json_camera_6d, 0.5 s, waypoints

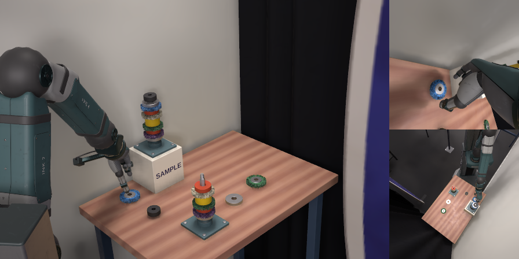R -186 140 1473, 27 86 44, -1 -45 89, 46, tips 15 5 124, 15 88 125, 6 44 74. Base. Camera 847, -6 -89 -46
{"arm": {"position": [-0.186, 0.140, 1.473], "rotation": [-0.963, 0.248, 0.110, -0.014, -0.451, 0.892], "gripper": 0.046, "thumb": [0.015, 0.005, 0.124], "index": [0.015, 0.088, 0.125], "middle": [0.006, 0.044, 0.074]}, "base": [0.000, 0.000, 0.000]}

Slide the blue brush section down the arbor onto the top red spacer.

{"arm": {"position": [-0.185, 0.181, 1.496], "rotation": [-0.962, 0.254, 0.104, -0.024, -0.456, 0.890], "gripper": 0.046, "thumb": [0.015, 0.004, 0.124], "index": [0.015, 0.088, 0.125], "middle": [0.006, 0.043, 0.074]}, "base": [0.000, 0.000, 0.000]}
